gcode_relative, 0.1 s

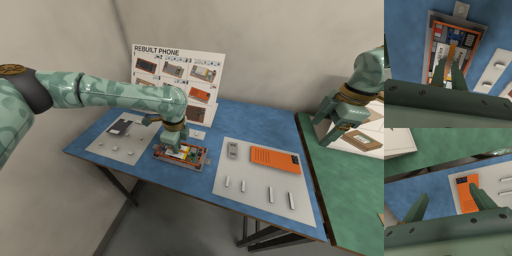R 528 -352 127, 0 0 -100, -98 18 0, 84. L 472 106 29, -1 0 -100, 98 -18 -1, 15. Base. Head 8 46. Camera 174 10 454, 69 9 -72, 13 -99 0

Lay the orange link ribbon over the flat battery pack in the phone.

T2 G91 G1 X0.5 Y0.1 Z0.4 A0.0 B0.0 C0.0 S23.9
